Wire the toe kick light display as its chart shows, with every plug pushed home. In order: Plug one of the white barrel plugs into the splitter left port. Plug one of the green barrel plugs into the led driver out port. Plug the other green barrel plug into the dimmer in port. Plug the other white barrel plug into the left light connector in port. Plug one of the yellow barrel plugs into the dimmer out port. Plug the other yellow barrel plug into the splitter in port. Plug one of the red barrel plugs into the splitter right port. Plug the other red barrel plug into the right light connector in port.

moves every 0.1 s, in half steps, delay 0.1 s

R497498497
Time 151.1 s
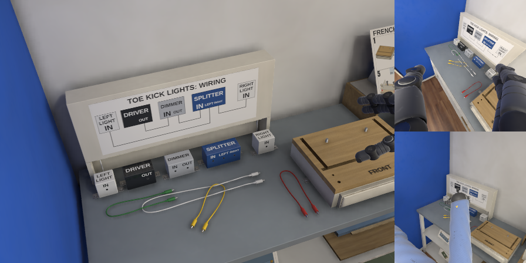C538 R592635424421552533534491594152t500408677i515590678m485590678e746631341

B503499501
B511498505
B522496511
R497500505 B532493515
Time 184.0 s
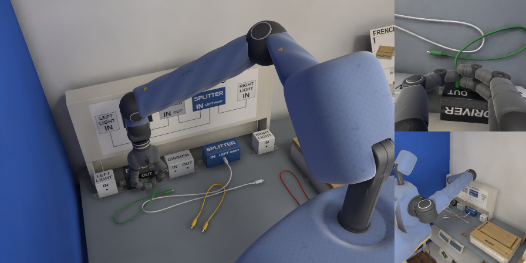C538 R442741484501600496408500462000t500485659i515505659m485511660e541608483

R500496500t500490501i500518501m500512500
R501494498t500490501m500511501
R501488496t500496499i500506500m500505500
R501482496i500501500m500501500
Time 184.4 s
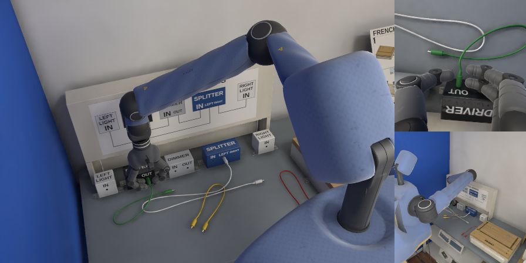C538 R442740484501600496408500462024t500476660i515522660m485522660e541608483

R502474491
R504464486t500501500
R510454470502498501500
R521450458502494501500
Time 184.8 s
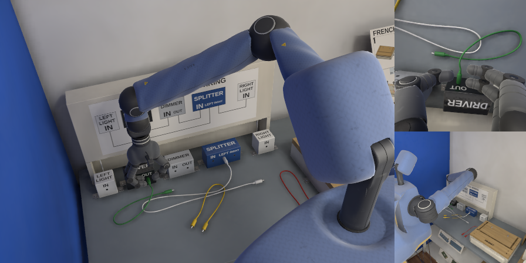C538 R444732481501600497408499461023t500476658i515522660m485522660e544602483

R542476479505484503500e535468506
R557508508507474504500e546482513
R555522517504476501500
R543522512499482498500
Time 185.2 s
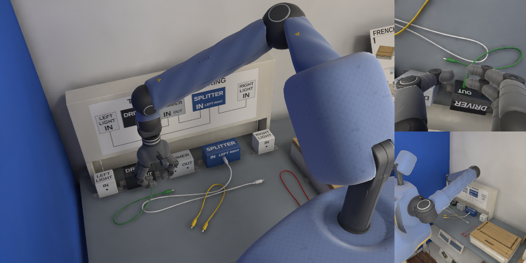C538 R453731480499600501414499449023t500477658i515522660m485522660e552597485

R528516504497490497500
R518508497499496498500
R511502495
hold
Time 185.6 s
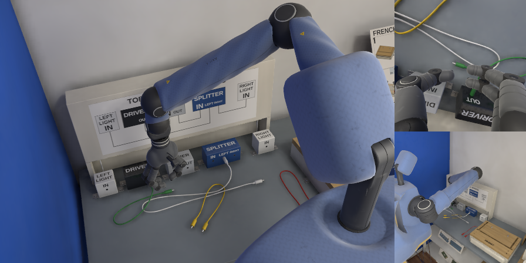C538 R459735481500600500418500443023t500477658i515522660m485522660e557598487

hold
R499498498
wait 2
R499510504503494497500
R500526508504490493500
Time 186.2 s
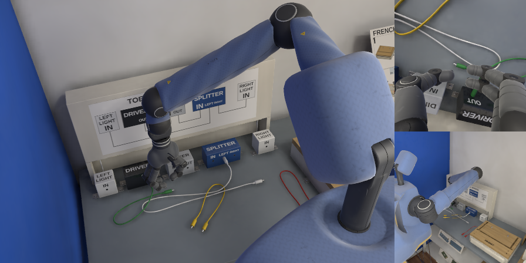C538 R460735481500600500418500443023t500477658i515522660m485522660e556598487

R500540508507488489500
R498546509509486489500e445518483
R499538502
R499526498503498497500
